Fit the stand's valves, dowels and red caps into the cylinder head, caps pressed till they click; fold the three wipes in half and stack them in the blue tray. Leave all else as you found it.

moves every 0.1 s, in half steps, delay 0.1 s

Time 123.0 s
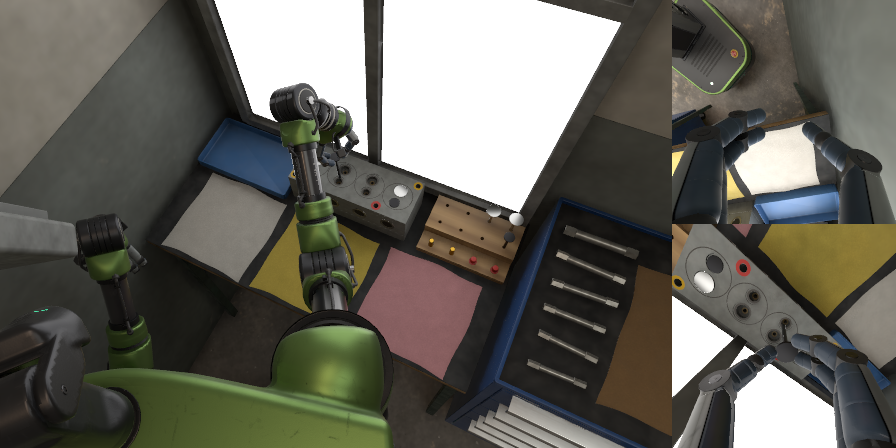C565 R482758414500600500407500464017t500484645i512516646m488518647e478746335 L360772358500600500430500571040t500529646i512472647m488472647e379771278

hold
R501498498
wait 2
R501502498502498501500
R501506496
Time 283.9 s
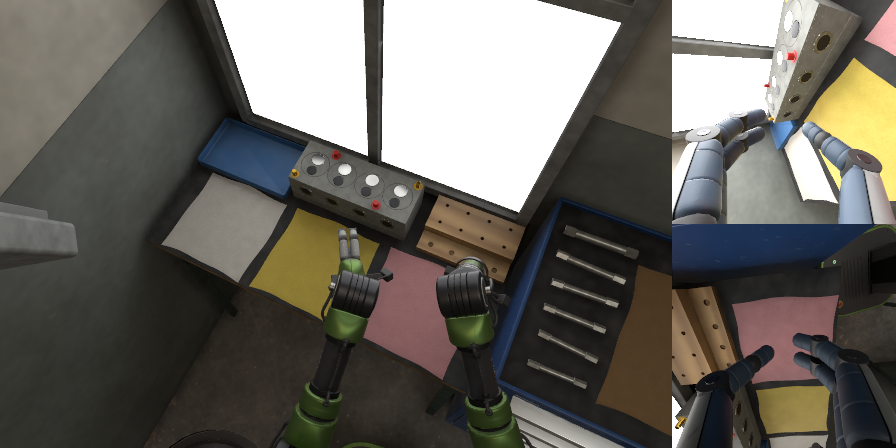C565 R547769329500600499456499410020t500481645i512518647m488518646e560754240 L486766360483544588510590457040t500529646i512472647m488472647e465759244

L468520482505422455500
L474518482505422455500
L481520482506424453500
L487520483505424451500
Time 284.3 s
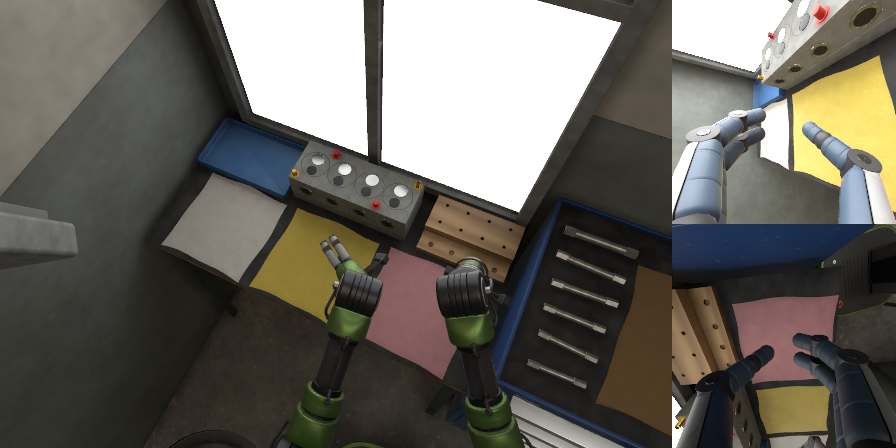C565 R547769329500600499456499410020t500481645i512518647m488518646e560754240 L481770357457550575551582474040t500529646i512472647m488472647e466759245

L495520481505426449500
L501518481503428449500
L509520481503432449500
L516520481501434450500
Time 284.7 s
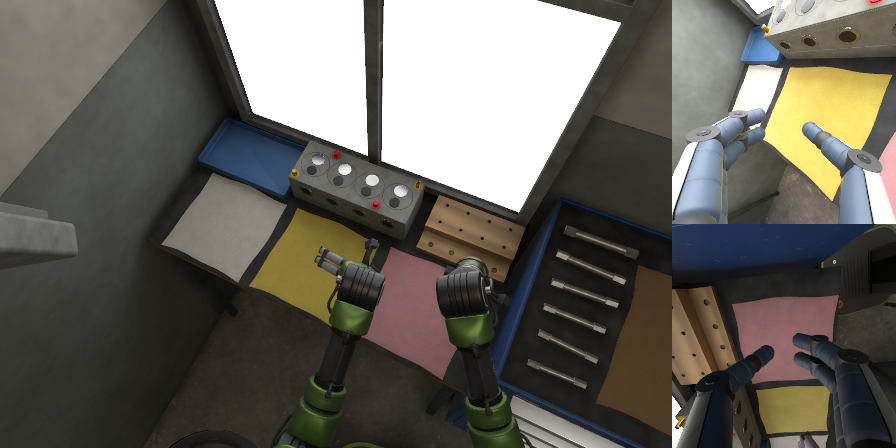C565 R547769329500600499456499410020t500481645i512518647m488518646e560754240 L480774353446564554578563504040t500529646i512472647m488472647e467759248

L524520483499436451500
L529516484498440453500
L533516485498442453500
L538514486496446454500
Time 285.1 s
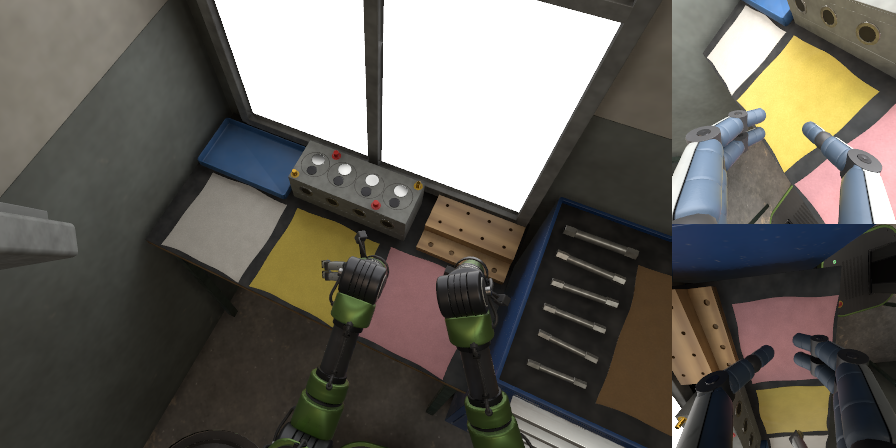C565 R547769329500600499456499410020t500481645i512518647m488518646e560754240 L485778350450580534586539534040t500529646i512472647m488472647e468758251

L542512487494448456500
L542508489495452458500
L545508490493454460500
L543506490493458460500
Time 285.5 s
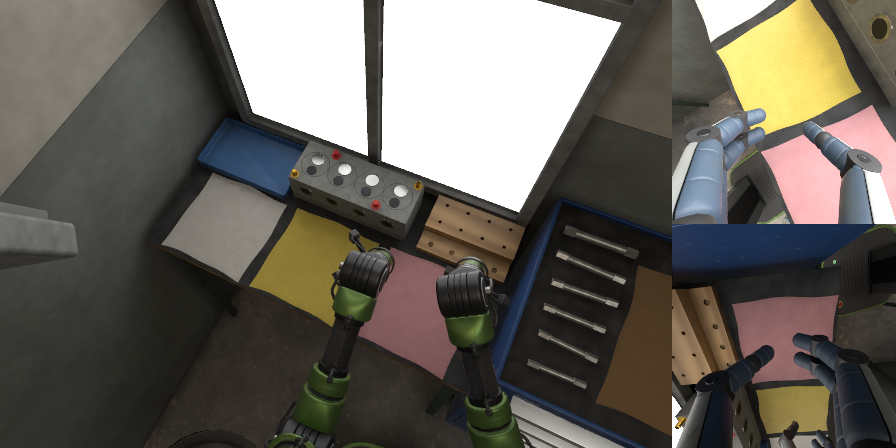C565 R547769329500600499456499410020t500481645i512518647m488518646e560754240 L492780348465592517579519558040t500529646i512472647m488472647e469758253

L544502492492462463500
L540498493493466467500
L538496496494468471500
L536496496495472472500
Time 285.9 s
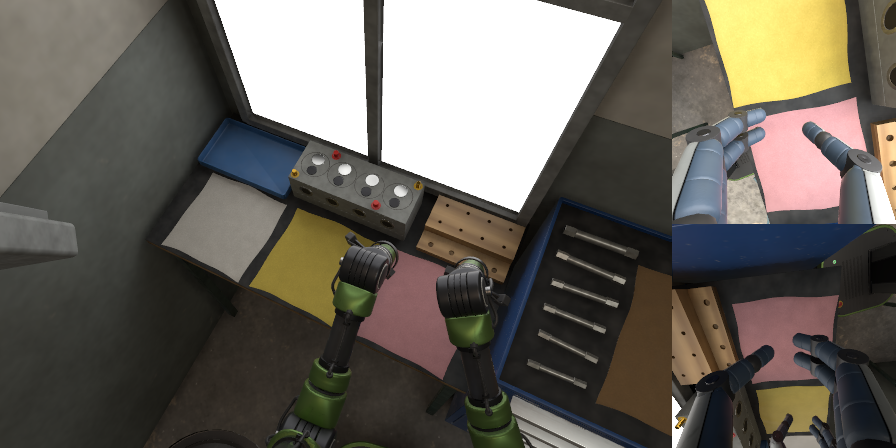C565 R547769329500600499456499410020t500481645i512518647m488518646e560754240 L500781347482598507567507574040t500529646i512472647m488472647e469757255

L532496497494476477500
L529496499494480479500
L524496498495482483500
L520496497496486485500
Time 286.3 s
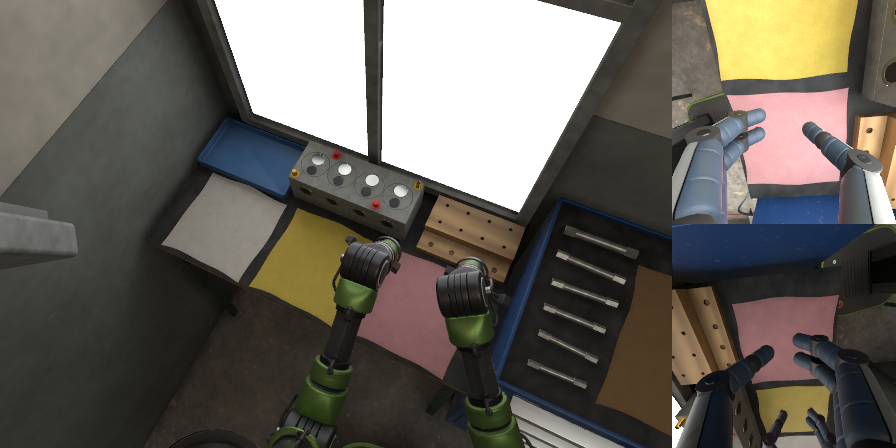C565 R547769329500600499456499410020t500481645i512518647m488518646e560754240 L505781347495600502557502582040t500529646i512472647m488472647e470757256

L514496498497490488500
L510496499498494492500
L506498498499496496500
hold
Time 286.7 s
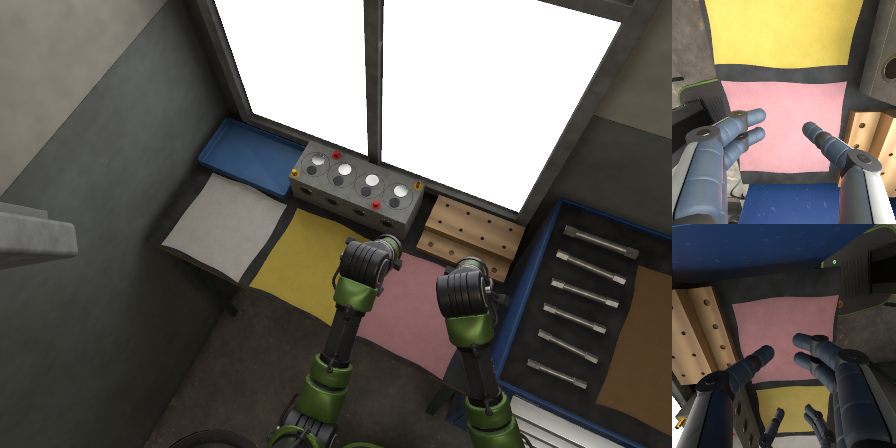C565 R547769329500600499456499410020t500481645i512518647m488518646e560754240 L508780347500600500553500585040t500529646i512472647m488472647e470757257

hold
hold
R501516496t500491500i500509500m500509500 L499508498
R501538496t500490500i500510500m500510500 L499522498
R502566493 L499540498500498500500
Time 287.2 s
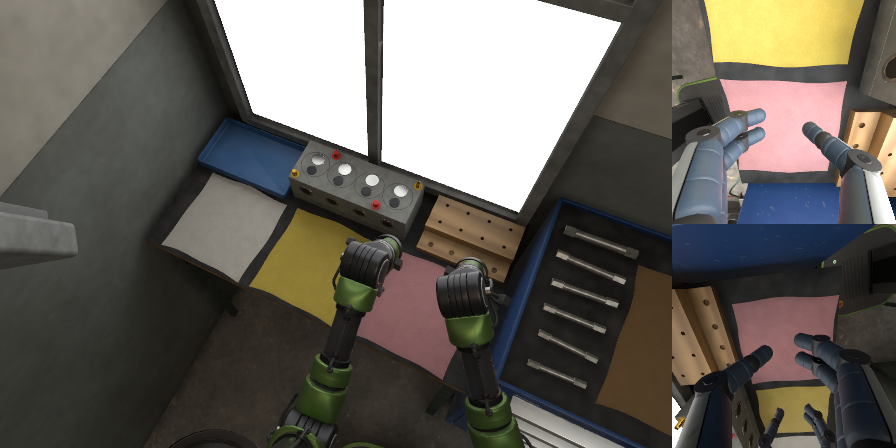C565 R547771328500600499455499410033t500474645i512524647m488524646e560754239 L508782347500600500553500585040t500529646i512472647m488472647e470757256

R504584491 L499552498
R504592491502500499500 L501558498
R504592491 L501558498
R502588493 L499556498502498499500
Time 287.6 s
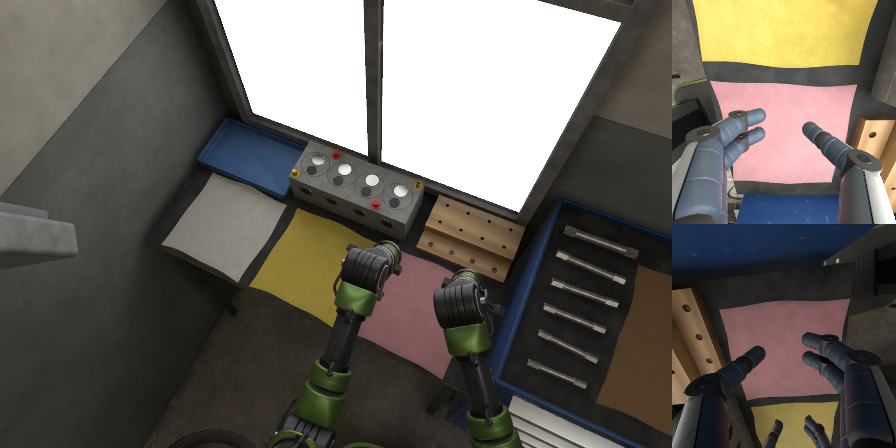C565 R548787327500600499455499410040t500471645i512528647m488528646e562756232 L508791347500600499552500586040t500529646i512472647m488472647e469758254

R502582493 L499556498
R502576493 L499552498
R502566493 L499548498
R501552496 L499540498
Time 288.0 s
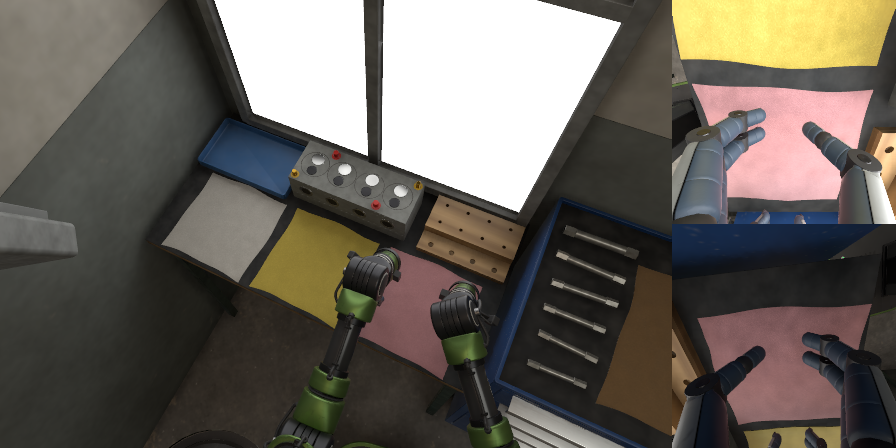C565 R548800327500600499455499410040t500471645i512528647m488528646e563757229 L508801347500600500551500586040t500529646i512472647m488472647e468758252

R501538498502500499500 L499534498
R499524498 L499524498
R499516498 L501516498
R499508498 L501508498
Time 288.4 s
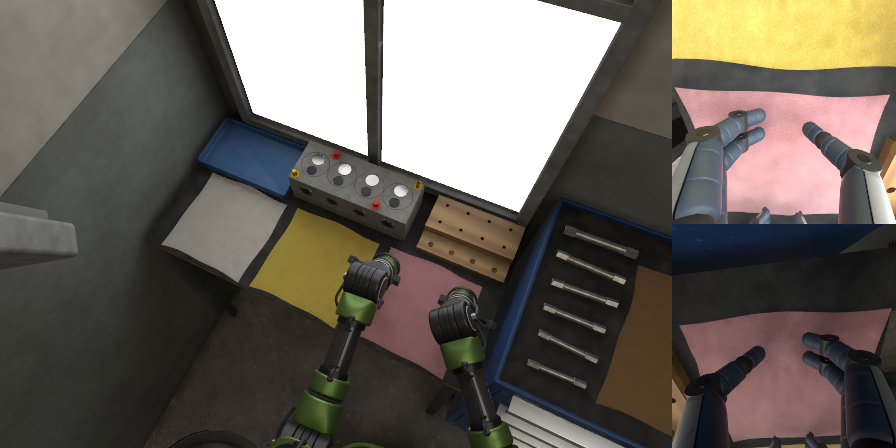C565 R548806326500600500455500410040t500471645i512528647m488528646e563758228 L508806347500600500551500586040t500529646i512472647m488472647e468758251

hold
L499500498
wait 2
R499500498 L499500498
R499502498 L499502498
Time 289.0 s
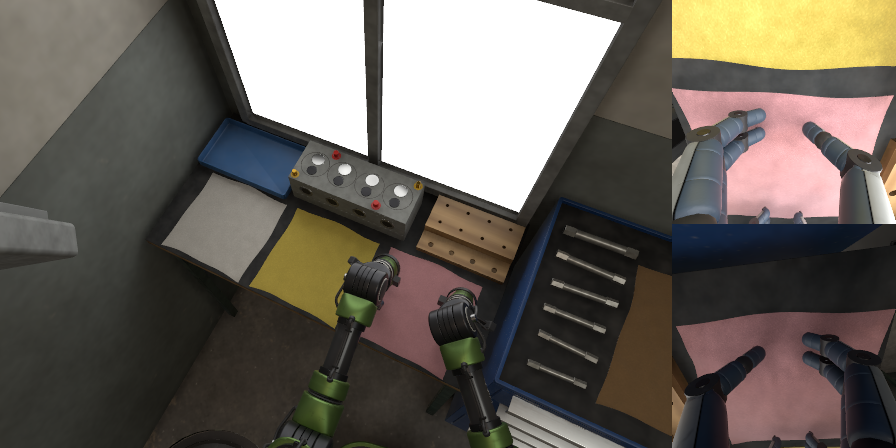C565 R548806326500600500455500410040t500471645i512528647m488528646e563758227 L508806347500600500551500586040t500529646i512472647m488472647e468758251

R499506498 L499506498
R501506498 L501508498
R501508498 L501508498
R500506500 L501508498
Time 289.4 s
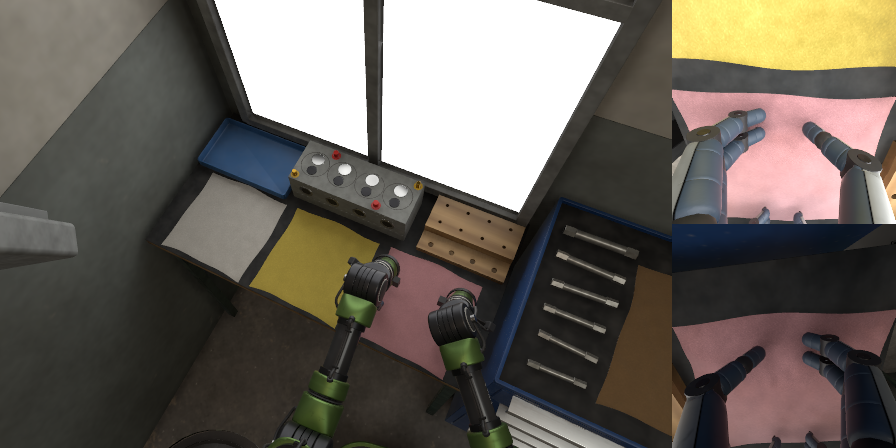C565 R548808326500600500455500410040t500471645i512528647m488528646e563758227 L508808347500600500551500586040t500529646i512472647m488472647e467758251

R500506500 L499508498
R500506500 L499508498
R499508498 L500508500
R501508498 L499508498
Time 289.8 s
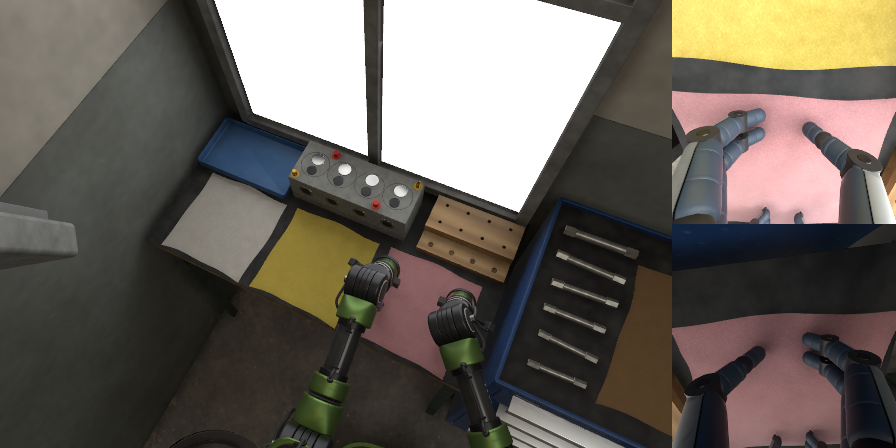C565 R548809326500600500455500410040t500471645i512528647m488528646e563758227 L508809347500600500551500586040t500529646i512472646m488472646e467758251

hold
hold
hold
Rt500504500i500496500m500496500 Lt500495500i500504500m500504500
hold
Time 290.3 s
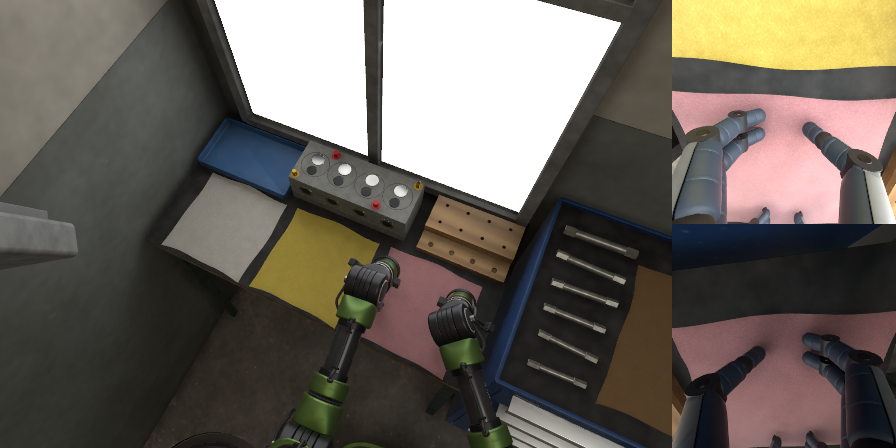C565 R548809326500600500455500410039t500471645i512528646m488527646e563758228 L508809347500600500551500586040t500529646i512472646m488472646e468758251

Rt500504500 L499506498t500495500
Rt500504500i500496500m500495500 Lt500500499i500505500m500505500
Rt500504500i500496500 Lt500501500
Rt500504500i500500501 L500504500t500499500i500500501m500501500
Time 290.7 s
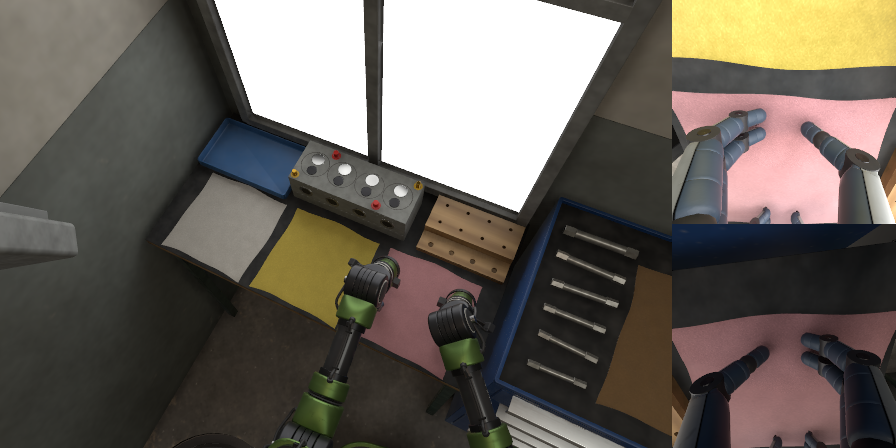C565 R548809326500600500455500410033t500477645i512526646m488526647e563758228 L507809346500600500551500586038t500528645i512473646m488473647e468758251

Rt500504500i500501500m500495500 Lt500491498i500505499m500506499
Rt500504500 Lt500482495i500511497m500512497
Rt500504500m500499500 L500506500t500478492i500517495m500517495
Rt500504500 Lt500483493i500517495m500515495
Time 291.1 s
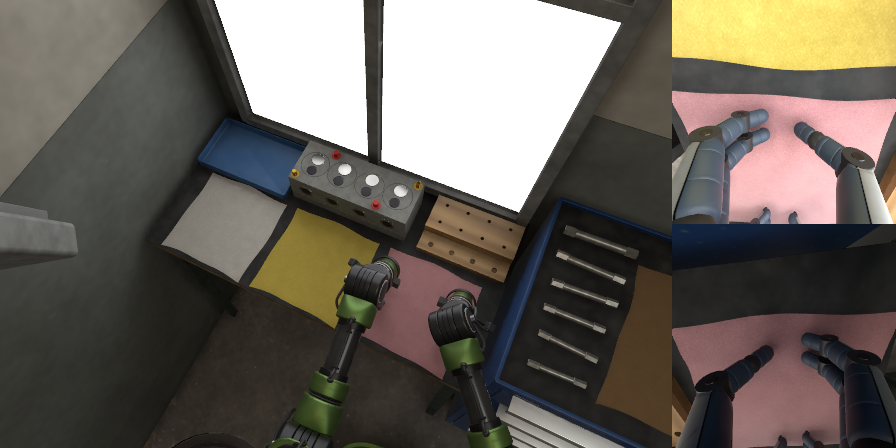C565 R548809326500600500456500410029t500481645i512527646m488527647e563758228 L508809347500600500551500586013t500512641i512481644m488484644e468758251

R501504498t500504500 Lt500489496i500513497m500511497
R499498498500500500500t500504500m500499500 L499498498500500500500t500508507i500497504m500497504
Rt500504500 Lt500510508i500495505m500495505
Rt500504500 Lt500507506i500497504m500497504
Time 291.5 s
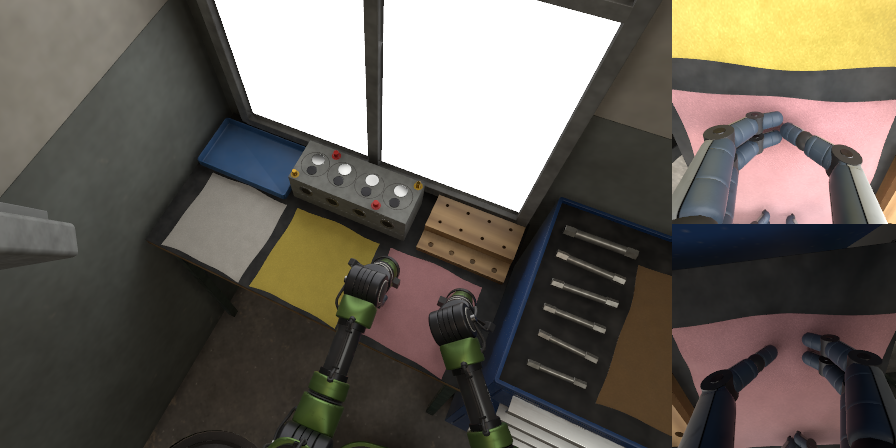C565 R548809327500600499456499410025t500486645i512528646m488527647e563758228 L508809347500600500551500586004t500510643i512489644m488489645e468758251

Rt500504500 Lt500500502i500500502m500501502
Rt500504500 Lt500498501i500502501m500502501
Rt500504500 L499502496t500497501i500503501m500503501
R499492498t500504500 L499496496t500496500i500504500m500504500
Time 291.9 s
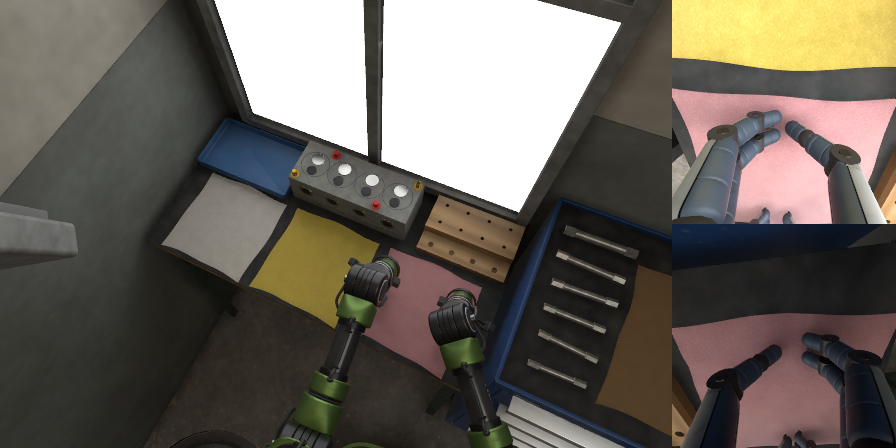C565 R548809326500600500456500410020t500490645i512528646m488527647e563758228 L508809347500600500551500586003t500510645i512490646m488490647e468758251

R501486498t500504500 L501490496t500495500i500505500m500505500
R501480498502500499500t500504500 L501482496t500495500i500505500m500506500
R501480498t500504500 L501478498t500495500i500504500m500505500
R499486498t500504498i500496499m500495499 Lt500496500i500505500m500506500
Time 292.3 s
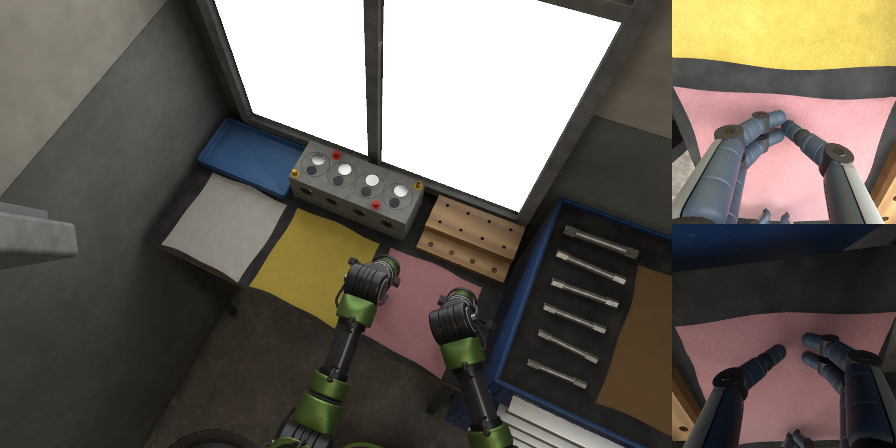C565 R548806326500600500456500410015t500495645i512528646m488527647e563758227 L508807347500600500551500586000t500505646i512494647m488495647e467758251

Rt500511494i500489498m500488497 L499492498i500506500
Rt500499500i500496500m500495500 Lt500501499i500501499m500501499
Rt500496502i500497501m500497501
Ri500498501m500498501 Li500500499
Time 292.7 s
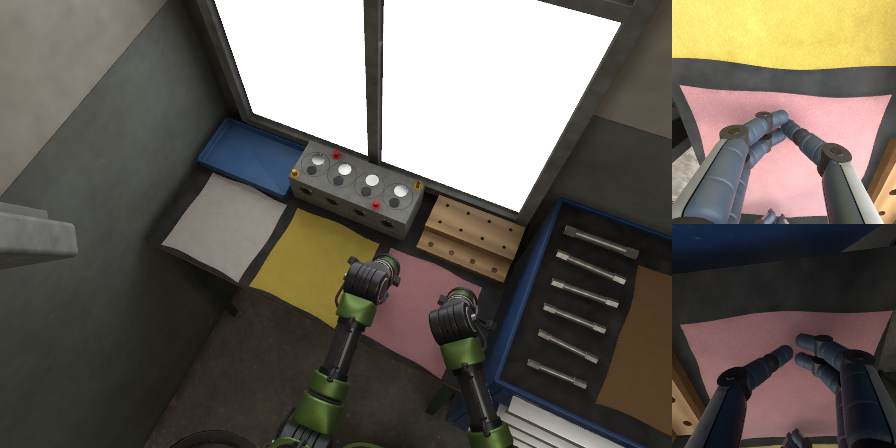C565 R548806326500600500456500410006t500498644i512522646m488520646e563758227 L508806347500600500551500586000t500506646i512496647m488496647e468758251

Ri500496501m500496501 Lt500494497i500504498m500504497
Ri500495500m500495500 Lt500490496i500507497m500507497
Ri500495500m500495500 Lt500494497i500505498m500504498
Ri500495500m500494500 Lt500499500i500501500m500501500
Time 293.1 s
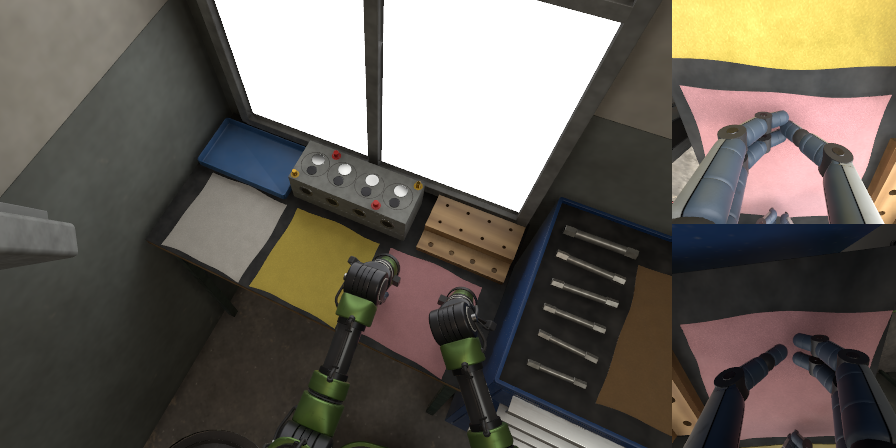C565 R548806326500600500456500410004t500495645i512517647m488515647e563758227 L508806347500600500551500586000t500504645i512496646m488497646e468758251

Rt500499501m500496500
Rt500488504i500507503m500508503
Rt500470507i500526505m500527506 Lm500501499
Rt500452504i500549502m500542504 Lt500499499
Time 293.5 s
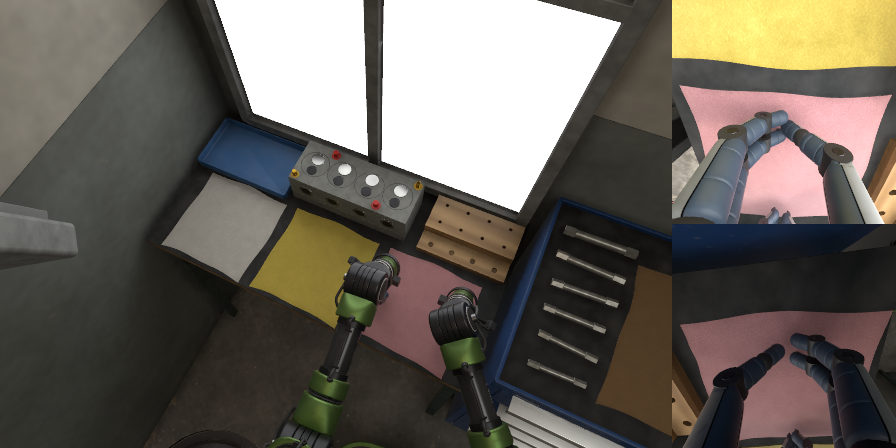C565 R548806326500600500456500410022t500483649i512523650m488521650e563758227 L508806347500600500551500586000t500505646i512496647m488496647e468758251

Rt500449498i500550497m500549497
Rt500463496i500532496m500530497
Rt500477494i500517495m500523494 Lt500498499i500502499
Rt500487496 Lm500502499
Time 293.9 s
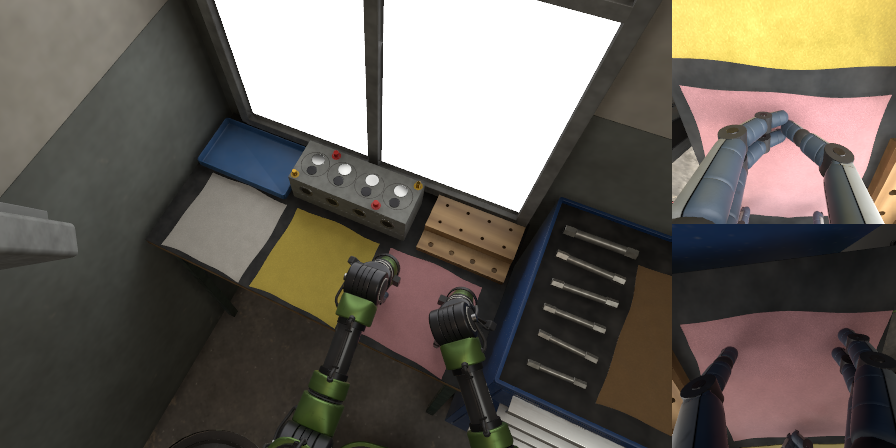C565 R548806326500600500456500410119t500432648i512570648m488566649e563758227 L508806347500600500551500586000t500505645i512496647m488496646e468758251

hold
Lt500497499
Ri500501500
Rm500501500
Lt500498499
Rt500505500i500494500m500494500 Lt500499500i500501500m500501500
Rt500512500i500488500m500487500 Lt500514503i500486503m500486503
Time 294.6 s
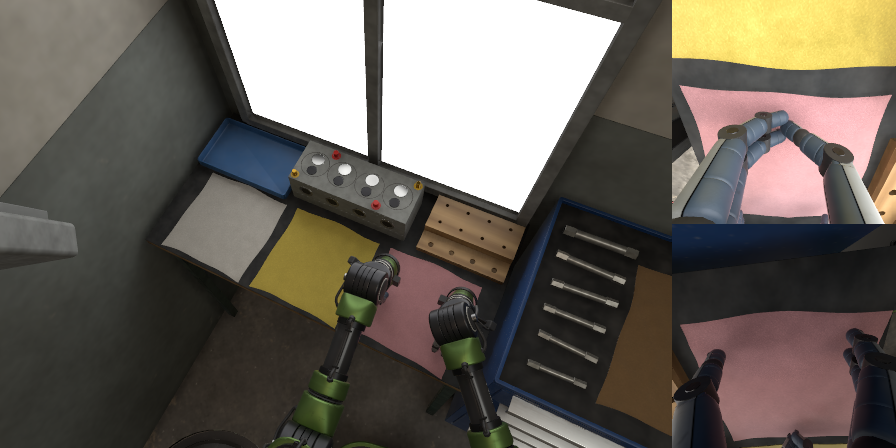C565 R548806326500600500456500410126t500425645i512574647m488574646e563758227 L508806347500600500551500586000t500505645i512496647m488496646e468758251

Rt500512500i500488500m500488500 Lt500535504i500468504m500467504
Rt500511500i500490500m500495500 Lt500547501i500454501m500454501
Rt500505501i500496501m500496501
Rt500502500i500497500m500497500 Lt500524496i500473496m500473496
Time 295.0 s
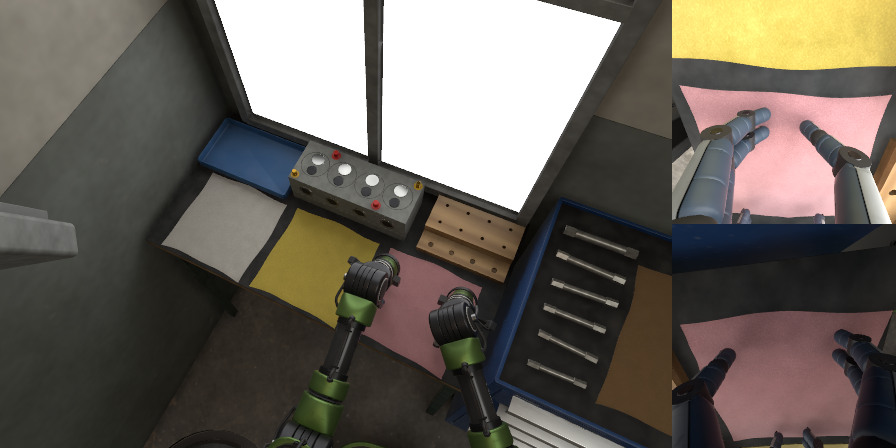C565 R548806326500600500456500410105t500439646i512560647m488562647e563758227 L508806347500600500551500586064t500542649i512462650m488461650e468758251

Rt500505501i500496501m500495501 Lm500486497
Rt500514501i500490501m500490501
Rt500502500i500499500m500498500
Rt500507500i500494500m500494500 Lt500501500
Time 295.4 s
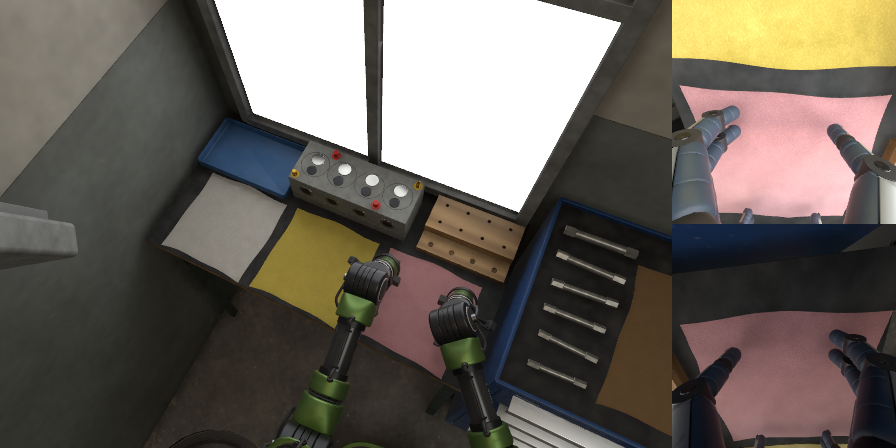C565 R548806326500600500456500410089t500448647i512553648m488554648e563758227 L508806347500600500551500586099t500558645i512443647m488443647e468758251

Rt500492499i500505499m500504499
Rt500494499m500504499
hold
hold
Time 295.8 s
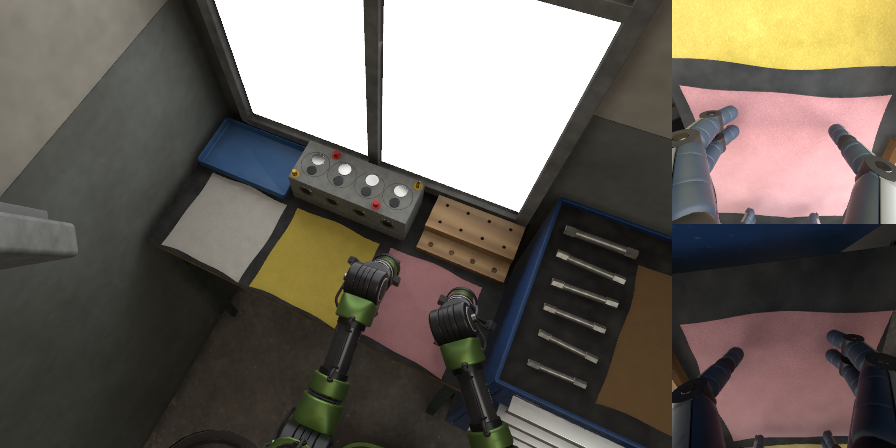C565 R548806326500600500456500410097t500443646i512557647m488556647e563758227 L508806347500600500551500586100t500559646i512442647m488442647e468758251

R501500498500502500500
R501504498 L499502498
R501508498 L500506500
R500512500 L500510500
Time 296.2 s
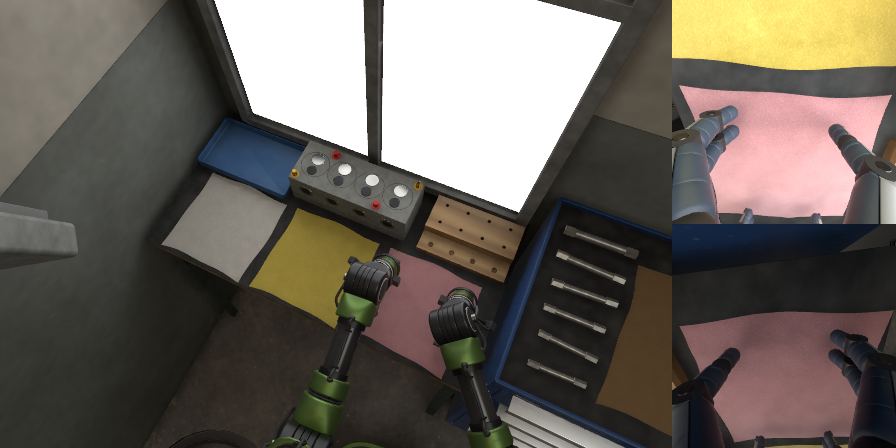C565 R548806326500600500455500411099t500441646i512558647m488557647e563758227 L507806347500600500551500586100t500559646i512442647m488442647e468758251

R500514500 L502510499
L501508498
hold
L499500498
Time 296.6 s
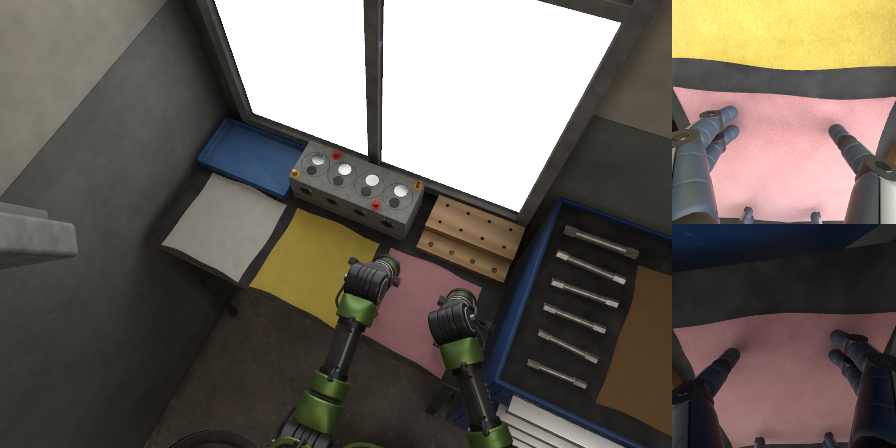C565 R548808327500600500455500411099t500441646i512558647m488557647e563758228 L508808347500600500551500586100t500559646i512442647m488442647e468758251

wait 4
R499502498 L501502498
L501504498
R499504498 L501506498
L499506498
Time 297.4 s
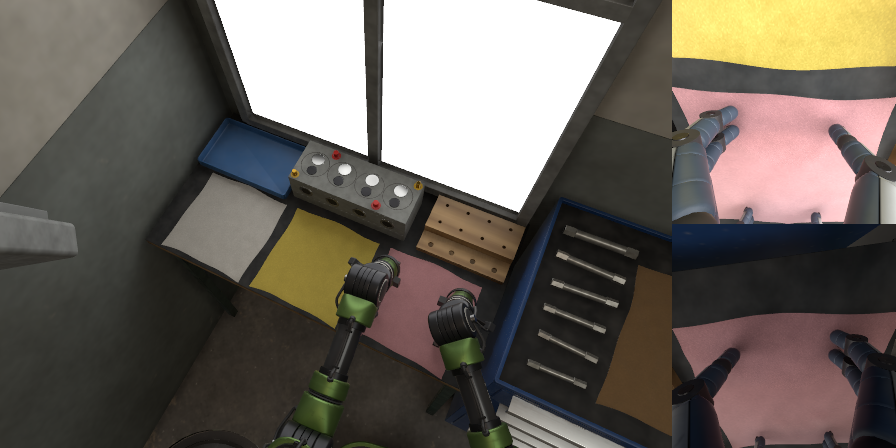C565 R548809327500600500455500411099t500441646i512558647m488557647e563758227 L508809347500600500551500586100t500559646i512442647m488442647e468758251

R501502498 L499506498
R501502498 L499508498
R501504498 L499506498
R499506498
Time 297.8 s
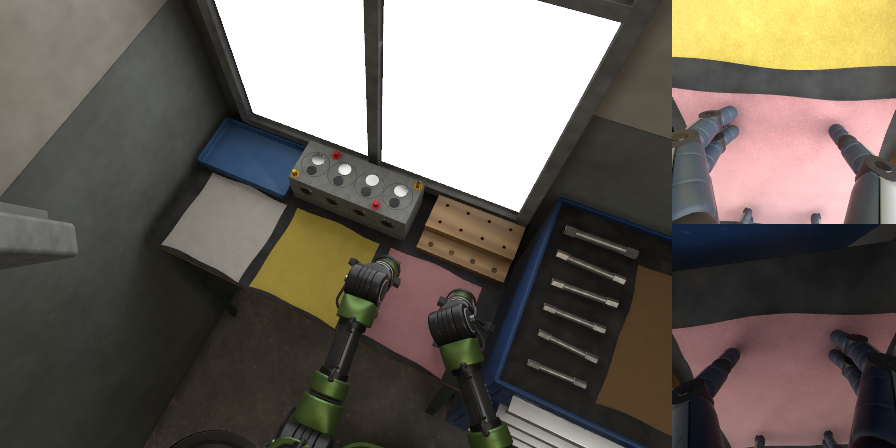C565 R548809327500600500455500411099t500441646i512558647m488557647e563758227 L508809347500600500551500586100t500559646i512442646m488442646e468758251

hold
hold
Rt500503500i500496500m500496500 Lt500496500i500505500m500505500
Rt500511500i500488500m500488500 Lt500488500i500513500m500513500
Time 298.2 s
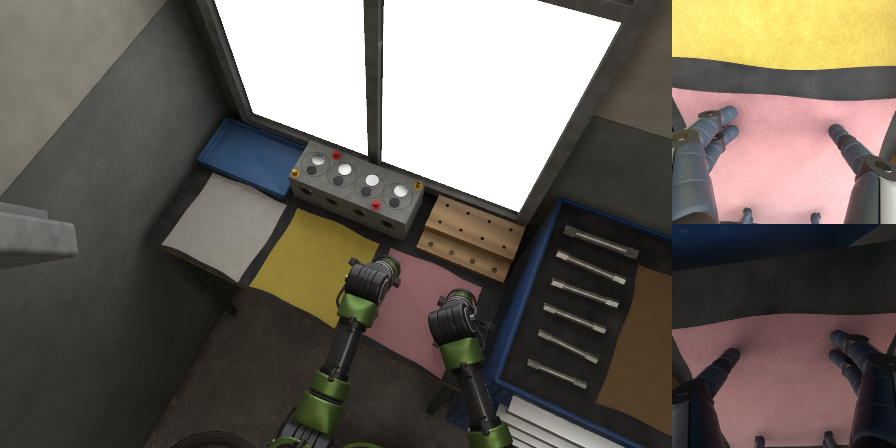C565 R548809327500600500455500411099t500442646i512558647m488557647e563757228 L508809347500600500551500586100t500559645i512442646m488442646e468758251

Rm500488500 L499504498
Rt500511499i500487500m500487500 Lt500488500i500514501m500513501
Rt500503500i500495501m500496501 Lt500491500i500508501m500508501
Rt500513499i500488500m500488500 Lt500483499i500515500m500515500
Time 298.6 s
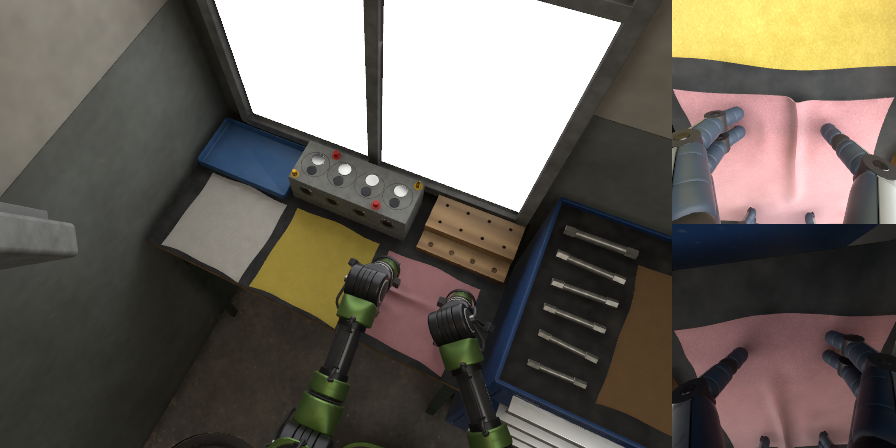C565 R548809326500600500455500411081t500452645i512552646m488550646e563758228 L508809347500600500551500586080t500547645i512450646m488450646e468758251

Rt500521498i500480500m500480500 Lt500476497i500522499m500521499
Rt500523497i500478499m500478499 Lt500478496i500522498m500522498
Rt500517497i500479498m500479498 Lt500486497i500518498m500518498
R502504501t500488501i500501500m500501500 L500504500502500499500t500512503i500498501m500498501
